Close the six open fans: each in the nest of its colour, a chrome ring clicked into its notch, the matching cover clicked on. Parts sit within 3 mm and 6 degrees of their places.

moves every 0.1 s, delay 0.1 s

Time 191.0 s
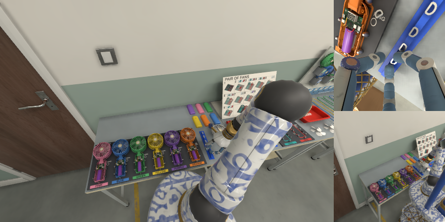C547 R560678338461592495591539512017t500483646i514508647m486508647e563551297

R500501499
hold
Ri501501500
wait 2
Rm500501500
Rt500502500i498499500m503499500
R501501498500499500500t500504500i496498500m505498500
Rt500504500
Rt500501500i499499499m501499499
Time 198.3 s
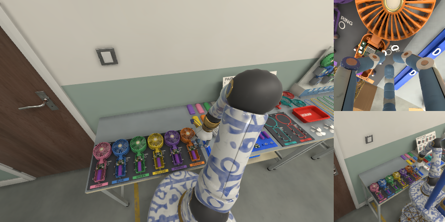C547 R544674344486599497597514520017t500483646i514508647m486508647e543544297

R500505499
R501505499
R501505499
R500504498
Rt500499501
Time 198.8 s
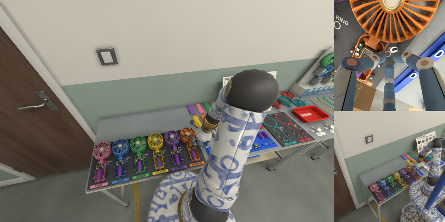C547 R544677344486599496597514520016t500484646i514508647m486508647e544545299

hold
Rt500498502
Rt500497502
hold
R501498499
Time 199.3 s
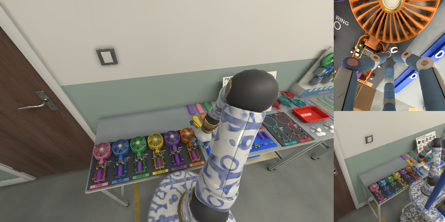C547 R544677344486599497597514520015t500485646i514508647m486508647e544545299

R502493499t500496501
R503487498
R506484498500501501500t500500499
R521484496499502507500t500502499
R538487494498503513500
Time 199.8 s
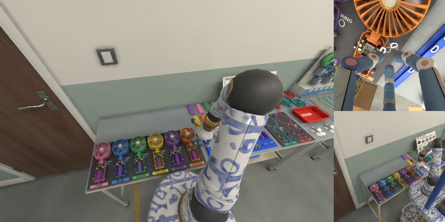C547 R545672344486599497597514520018t500482647i514508647m486508647e543543295

R548496493498504516500
R546506493497504515500
R531514495498503510500e536524520
R513517497499501504500e522519516
R503511497e510512513
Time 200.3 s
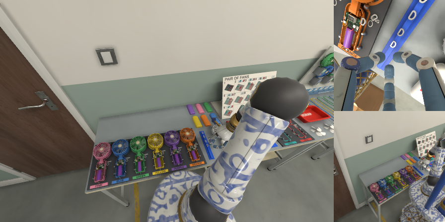C547 R565671342462592495591538513016t500483646i514508647m486508647e560550297

R500504498500500500500e502507511
hold
hold
R494502502
R488504505
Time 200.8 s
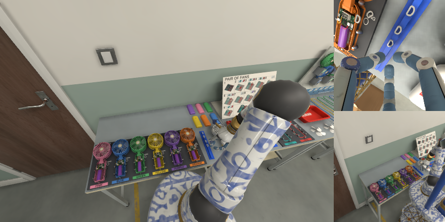C547 R566673342461592494591539513016t500483646i514508647m486508647e563551298

R484507507
R484509507
R490509504
R497507500
R500504498
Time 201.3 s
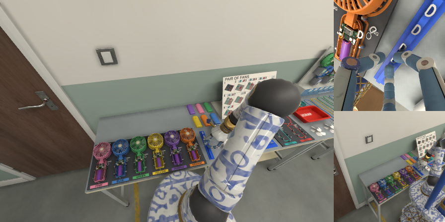C547 R559677345461592494591539513016t500483646i514508647m486508647e562553302

hold
hold
Rt500502500i498499500m503499500
R501501499501499500500t500505500i496498500m504498500
Rm504498500
Rt500501500i498499499m502499499
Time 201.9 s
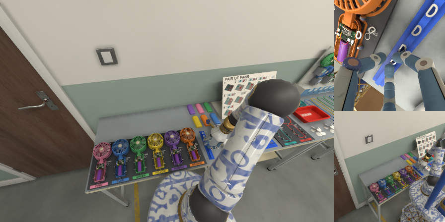C547 R559678345461592494591539514011t500486646i512507647m488507647e562553302

Rt500502499i497498498m504498498
hold
hold
Rm503499499
R500499499
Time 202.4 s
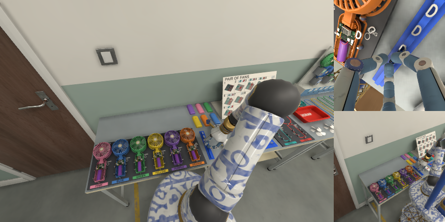C547 R559678345461592495591539514008t500489646i512505646m489506646e562553302

R500495499
R499490498
R495482497
R488477496
R473482493500499500500
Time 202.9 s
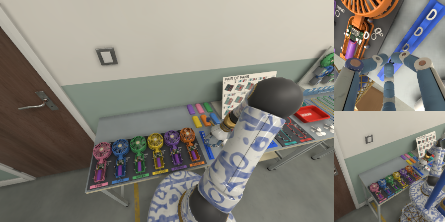C547 R557672345462592495591539514008t500489646i511505646m489505646e559550299

R459490490
R451496489500498501500
R450499488500498501500
R450501488
R451501489500498501500
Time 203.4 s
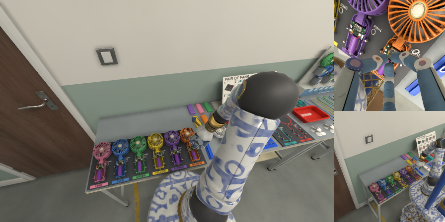C547 R534667340462592493591539516008t500489646i511505646m489505646e548543293

R451500489
R451500489500498501500
R451500488
R452501489501499501500
R455503489501499501500
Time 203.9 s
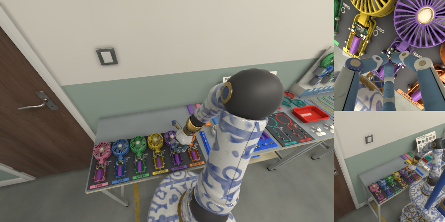C547 R507668334462592492590539518008t500489646i511505646m489505646e538541291

R461506490500499501500
R476510494e499510525
R491512497
R499509498
hold
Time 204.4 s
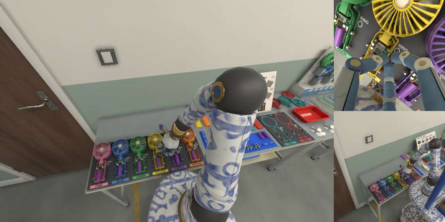C547 R493672331462592491590539519008t500489646i511505646m489505646e534542295

hold
hold
R500500499
hold
R497503502
R494506504500501500500
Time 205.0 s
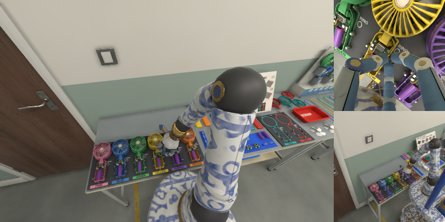C547 R493672331462592492590539519008t500489646i511505646m489505646e535543296

R494506503
R497504499
R498503498
R499503498
R499502498
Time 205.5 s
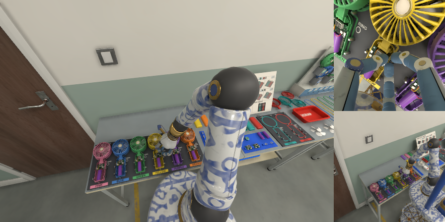C547 R490675332462592492590539519008t500489646i511505646m489505646e534544299

R500502498
hold
R500501499
Ri498500500
hold
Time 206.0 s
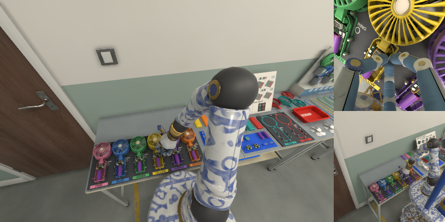C547 R490675332462592492590539519006t500489646i509505645m491505646e534545300

Rt500499500i500501500m500500499
Rt500496501i503502501m497502501
Rt500495501i505503501m495503501
hold
hold
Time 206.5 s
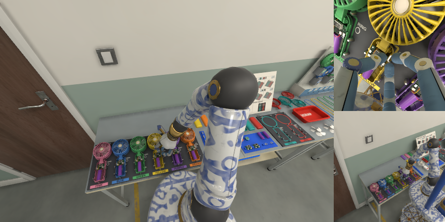C547 R490675332462592492590539519013t500485646i512507646m488507646e534545300

Rt500499500
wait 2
R501498498
R501496499
R504495501
R506496502
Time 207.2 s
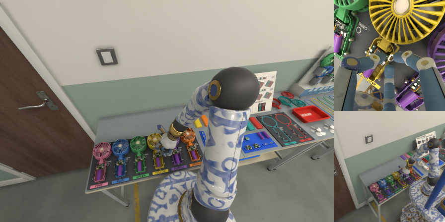C547 R490674332462592492590539519017t500484646i514508647m486508647e534544299

R505498501
hold
hold
hold
R501498498502500493500
R501497498503500487500
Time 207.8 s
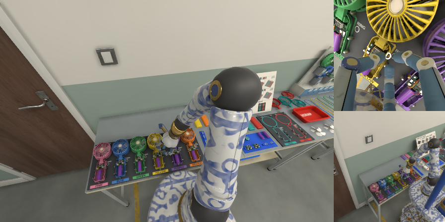C547 R492673333462592492590539519017t500484646i514508647m486508647e534544298

R500498498504499485500
R501501499503499486500
R500503499502500490500
R500505499502500494500
R501506499
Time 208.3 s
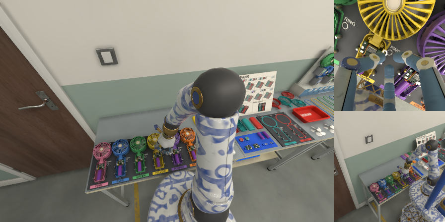C547 R493673333484599496596516521017t500484646i514508647m486508647e523541292

R501506498
R500505498
R500504499
R500504499
R500504499
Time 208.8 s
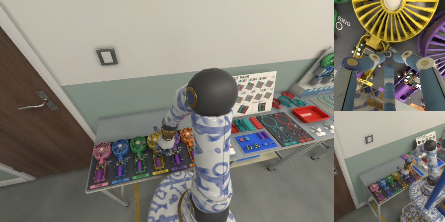C547 R493676333486599497597514521017t500484646i514508647m486508647e521542294

hold
Rt500498501
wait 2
R500503498t500497502
hold
Rt500496502
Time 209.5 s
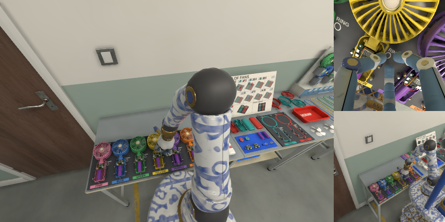C547 R493677333486599497597514521015t500486646i514508647m486508647e521543295

R500504498t500495502
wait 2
R501498499t500494503
R502492499
R502487499t500495502
R504485499t500499500
R516485502500501501500t500503499
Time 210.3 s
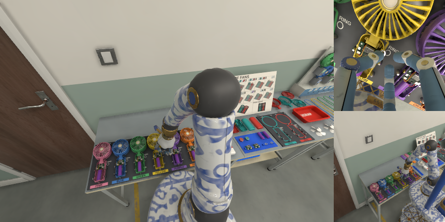C547 R494674333486599497597514521019t500480648i514508647m486508647e522541292

R530485506499501502500t500504498
R541490509499501504500
R547497510499501505500
R551500511499501505500
R552501511499502505500
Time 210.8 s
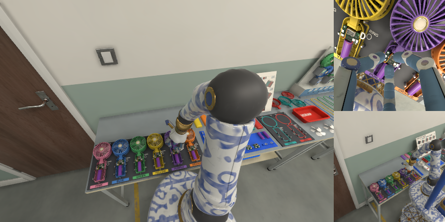C547 R510667337481598496596520519017t500484647i514508647m486508647e530539288

R550501510499502505500
R551501510499501505500
R551502510499501505500
R551502511499502505500e529517525
R550501511499502504500e530519524
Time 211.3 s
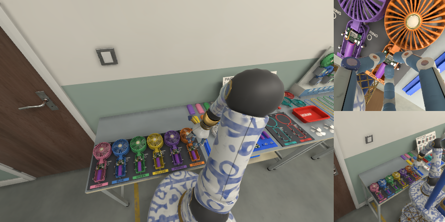C547 R537667344470595495594531516017t500484646i514508647m486508647e543543294

R550502510499501504500
R545506509499501504500
R538511508499501503500
R523514504
R509514501
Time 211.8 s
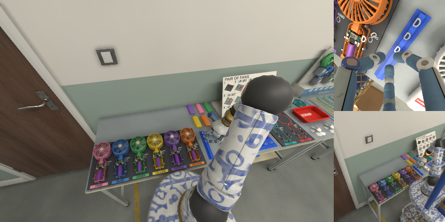C547 R562670351462592494591539513017t500484646i514508647m486508647e557551302

R501509499
hold
hold
hold
R494502500
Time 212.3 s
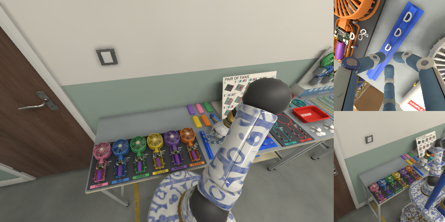C547 R564673351462592494591539513017t500484646i514508647m486508647e560554305

R488505501
R485507501
R486509501
R491508500
R497507499
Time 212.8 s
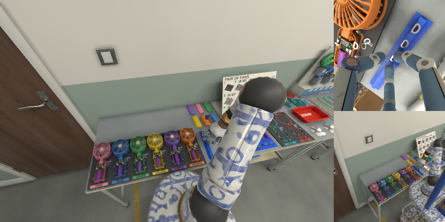C547 R558677352462592494591539513017t500484646i514508647m486508647e558554306

R500504499
R500502499
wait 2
Rt500502500i498498500m503499500
R501501499501499501500t500505500i496497500m505497500
hold
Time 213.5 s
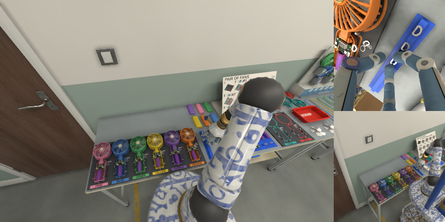C547 R557678352462592494591539513015t500484646i513507647m487508647e558555307

R500500498500500500500t500502499i497499498m503498498
Rt500502499i496498498m503498498
R500501499t500501501i498500500m501500500
Rt500501501m502500500
Ri498500500m502501500
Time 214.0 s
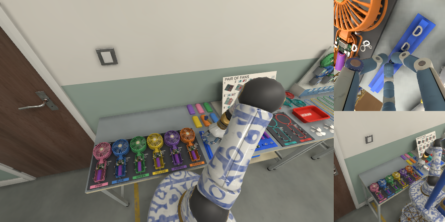C547 R557678352461592494591539513008t500489646i511505647m489505647e559555307

Ri498500500m503500500
Ri497500500
R500500498i497500499m503500499
R500496498
R499490499m504500499
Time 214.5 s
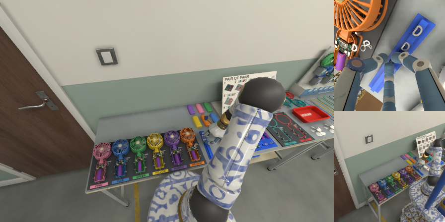C547 R557677352461592494591539513008t500489647i511506648m489506648e559555307

R494481497i496500499m504500499
R486476495i496500498m504500498
R471481490500499500500
R458491487
R450497485500499501500m505499498
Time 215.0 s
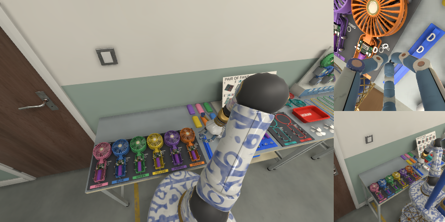C547 R548668350462592494591538514008t500489647i511506647m489506647e552548301

R450500485500499501500i495499498m505499498
R450500485
R450500485500499501500
R449501484i494499497m506499497
R450501485500499501500
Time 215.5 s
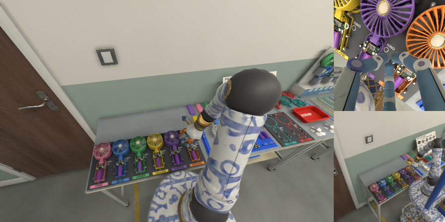C547 R520668342462592493591539516008t500489647i511506647m489506647e541543295

R450500485
R450500485501499501500m507499497
R450500485501498501500i493499497
R450500485
R450500485500499501500
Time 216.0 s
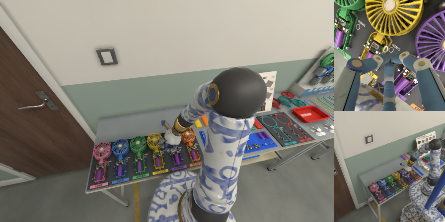C547 R493668334462592493591538518008t500489647i511506647m489506647e531541291

R450501485m508498497
R454503487i492499497
R459505488500499501500m508498496
R473509492
R488512495m509498496
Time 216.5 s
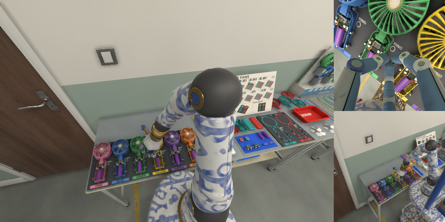C547 R469669326462592491590538519008t500489647i511506647m489506647e522542293

R498508498i491499496
hold
Ri490499496m509499496
hold
Ri490498495
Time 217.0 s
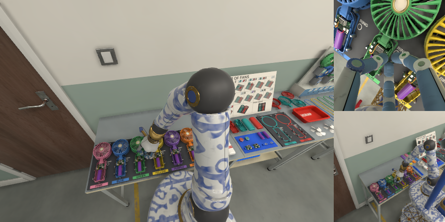C547 R467672326462592492590539519008t500489647i511506647m489505647e521543296

hold
Ri489497495
Ri489497495m510500496
R499501499501499500500
R497503499500492500500i489497494m510500495e497510518
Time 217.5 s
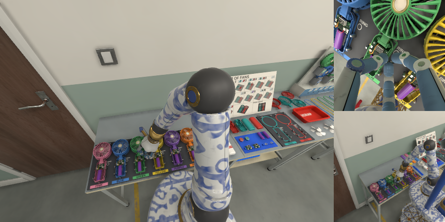C547 R467672326462592492590539519008t500489647i511506647m489505647e521543296

R495506499500487500500m511500495
R496506500500490500500
R496505498i488496494
R498503498m512501495
R498502498
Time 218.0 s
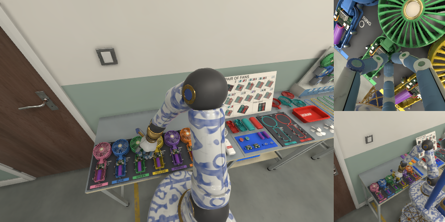C547 R465674326464592487587539532008t500489647i511506647m489505647e520546301

R499502498
R500502498
R500502499i487499494
Ri487501494m511496494
Ri488502495m511495494
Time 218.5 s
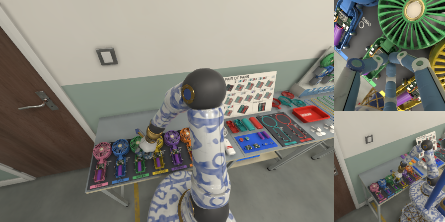C547 R464675326464592487587539531007t500489647i509502646m490510647e519546302

Rt500497500i491504496m509495494
Rt500495500i495507496m506496494
Rt500495500i496508497m505496494
Ri497509498m505495494
Ri498506499m504496496
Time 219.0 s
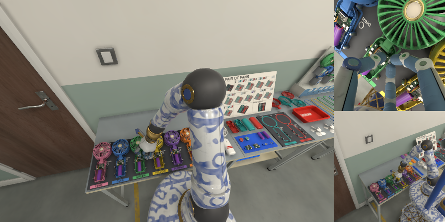C547 R464675326464592487587539531009t500484647i507508643m492508644e519546302

Ri505502503m495501503
Ri506500503m493502504
Ri507497503
hold
R501498499m498501501
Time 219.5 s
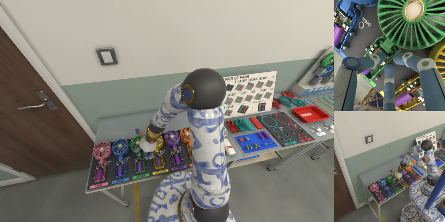C547 R464675326464592487587539531015t500484647i513509646m487507646e519546302

R502496499
R504496501
R505496503
R504497502
hold
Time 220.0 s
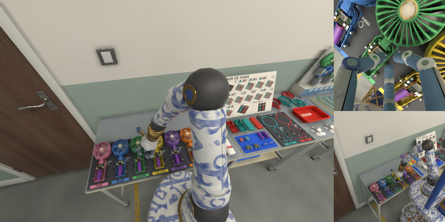C547 R466673327464592487587539531017t500484647i514508646m486508647e520545300

hold
hold
R505502497501501499500
R511503495501503498500
R513503495501503497500
R512503496501503497500
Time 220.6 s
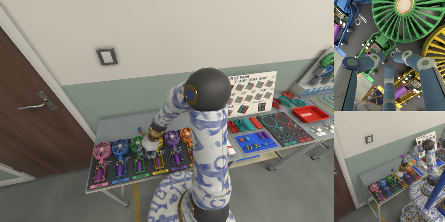C547 R468673327465593488588537530017t500484647i514508646m486508647e521545299

R508502497
hold
R500501498
hold
R500500498
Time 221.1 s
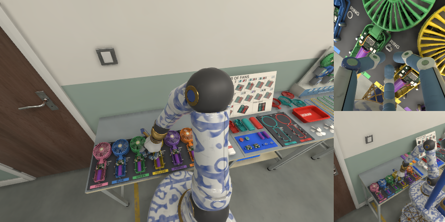C547 R472674326467594490590534528017t500484647i514508646m486508647e521544297

R500495498
R500490498
R500483499
R500479499
R501481498
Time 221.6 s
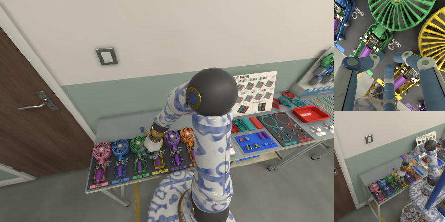C547 R472670326467594490590534528017t500484647i514508646m486508647e521542293

R500487498500500499500
R499493499502500494500
R498497499503500488500
R498498498504500486500
R498499498505500485500
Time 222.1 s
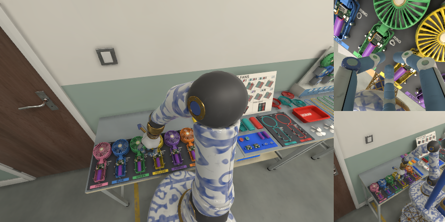C547 R472663326476597492592525529017t500484647i514508646m486508647e519539285

R499499498505500485500
R498499499505500486500
R499499499503501492500
R500500499501501497500
hold
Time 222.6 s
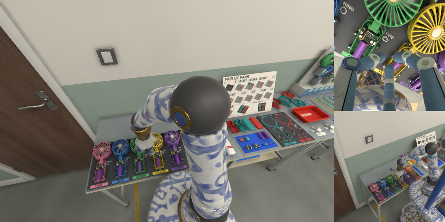C547 R472663326499600500595501530017t500484647i514508646m486508647e513539282

hold
R495501503
R489501509500499500500
R486501513500495500500
R486501513501491500500t500497500i502502500m498501500
